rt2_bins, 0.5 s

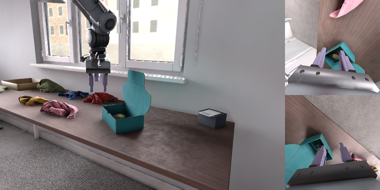R 299 -208 242, -5 18 -98, -97 -23 0, 43. L 226 99 242, -1 -43 -90, 47 79 -39, 44. Base. Camera 421 -933 387, 9 97 -23, 100 -9 4

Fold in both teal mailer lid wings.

0 215 136 123 112 127 151 137 180 164 123 181 116 37 137 128 128 128
